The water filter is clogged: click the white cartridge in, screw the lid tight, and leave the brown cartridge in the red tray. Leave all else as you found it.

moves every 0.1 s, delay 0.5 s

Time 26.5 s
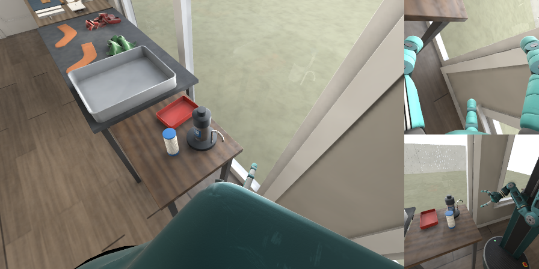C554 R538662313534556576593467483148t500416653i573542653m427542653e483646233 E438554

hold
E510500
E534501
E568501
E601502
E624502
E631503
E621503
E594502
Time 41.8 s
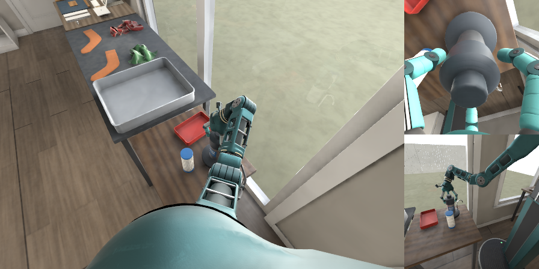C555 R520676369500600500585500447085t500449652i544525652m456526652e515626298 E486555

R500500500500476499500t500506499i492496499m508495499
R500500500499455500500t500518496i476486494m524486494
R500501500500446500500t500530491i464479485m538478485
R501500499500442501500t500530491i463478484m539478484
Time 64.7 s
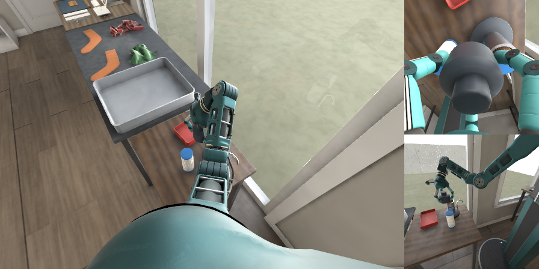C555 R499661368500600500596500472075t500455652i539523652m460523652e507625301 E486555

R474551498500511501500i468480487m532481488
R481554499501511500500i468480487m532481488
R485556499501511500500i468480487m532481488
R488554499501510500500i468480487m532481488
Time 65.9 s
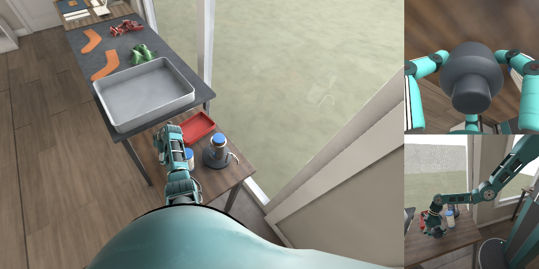C555 R460705365500600499574499433075t500455652i539523652m460523652e488632291 E486555

Rt500520495i475484492m525485493
Rt500507499i491494499m509495499
R500501499t500499500i501500500m499500500
R500500499t500499500
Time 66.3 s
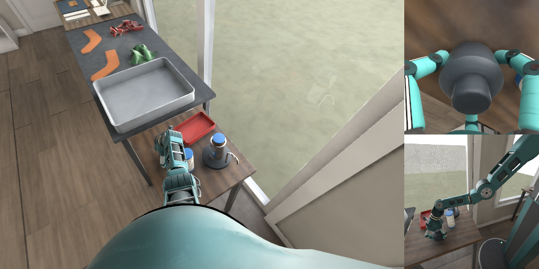C555 R459712366500600500574500433075t500455652i539523652m460523652e487630294 E486555

R500499499t500499500i501501500m499501500
Rt500498500i501501500m498501500
R501497500t500495500i505503500m495503500
R501486500t500492500i507504500m494504500
R500472500t500495500m496503500
R501461500i503502500
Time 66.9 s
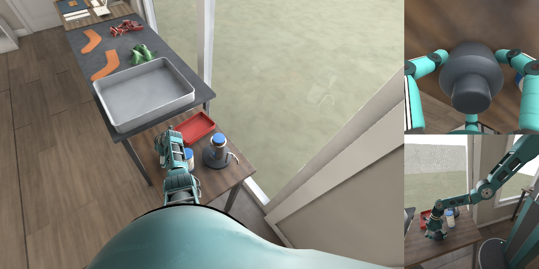C555 R459712366500600500574500433079t500452652i541524652m458524652e487630294 E486555

R504456499501501500500t500503500i497498500m503498500
R512454498506503500500t500505500m505497500
R521453495511506500500t500505500i496498500
R528452493514507500500t500505500i496498500m504497500
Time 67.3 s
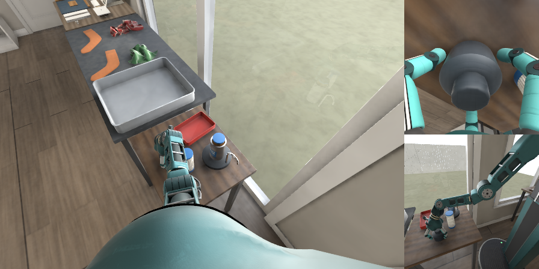C555 R460709365500600500574500433089t500447652i545526653m454526652e487631293 E486555

R531452493515508500500t500505500i496498500m504498500
R533455493516508500500t500501500i499499500m501499500
R536459493517508500500t500507499i490494498m510494498
R541466493517508500500t500501500i498499500m501499500
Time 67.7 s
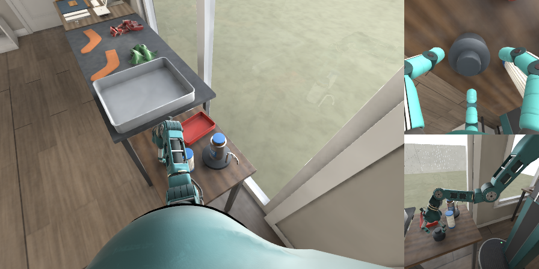C555 R462692365500600504573503432088t500448652i546526653m455526652e489635286 E486555

R545473492517509500500t500506499i493496499m507496499
R550482491518509500500t500498501i503502501m497502501
R553490491518509500500
R555498491517508500500
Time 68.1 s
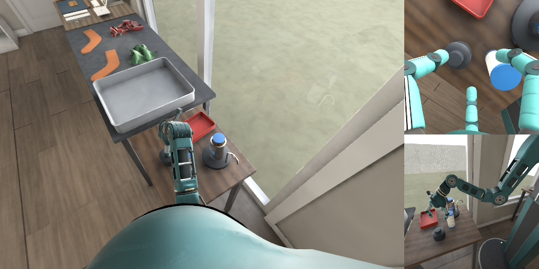C555 R474672363501597526565519427079t500453652i542524653m459524652e494641274 E486555

R553503491516508500500t500499500i501501500
R545506492513507500500
R532505494509505500500
R517503498505503499500
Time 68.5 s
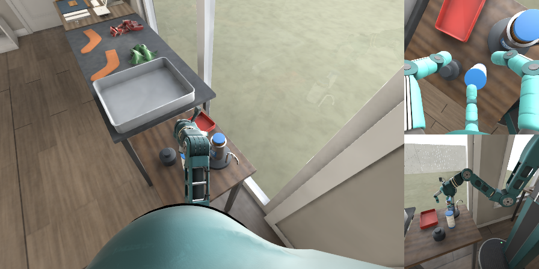C555 R492660360504587549556538426067t500457652i536521652m464521652e499645260 E486555

hold
R501501500
R500500500
R500500501499500501500
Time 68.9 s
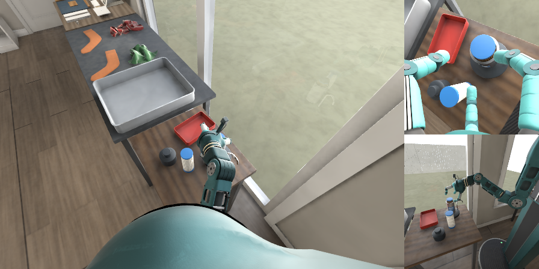C555 R513660357510574566548555431074t500454653i540523653m461523652e499647246 E486555

R500502505493502503500
R501504510486504504500
R502505513482506505500
R503505513481507506500
